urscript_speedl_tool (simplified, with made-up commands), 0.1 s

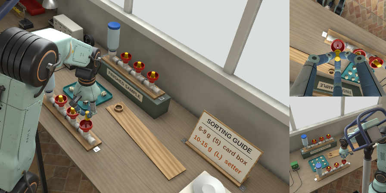R -123 786 809, 0 100 0, -62 0 79, 12, tips 0 -15 146, 11 6 146, -12 7 146. Base. Camera 927, 8 64 76, 99 -12 0

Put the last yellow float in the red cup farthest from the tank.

speedl(in_tool([0.021, -0.008, 0.054, 0.00, 0.00, 0.00]), a=5)
rq_move(255)
set_thumb([0.000, 0.000, 0.000])
set_index([0.000, 0.000, 0.000])
set_middle([0.000, 0.000, 0.000])
set_base([0.000, 0.000, 0.00])
